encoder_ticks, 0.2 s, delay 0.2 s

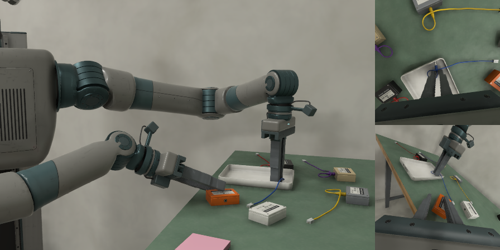R joints 63 -17 -90 97 -157 47 24, 368 474 32, 16 90 -40, 94 -1 35, 40. L joints -44 76 58 105 83 -105 -149, 354 680 22, -1 0 -100, 48 -88 0, 13. Torso joints 604. Camera 1159 -20 323, -88 46 -15, 46 89 1
2760,1850,1024,3155,257,2580,2317,40,1547,2909,2705,3239,2995,849,355,13,604

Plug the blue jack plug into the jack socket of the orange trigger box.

2750,1851,1011,3136,263,2569,2311,39,1546,2923,2685,3215,2996,872,345,13,603
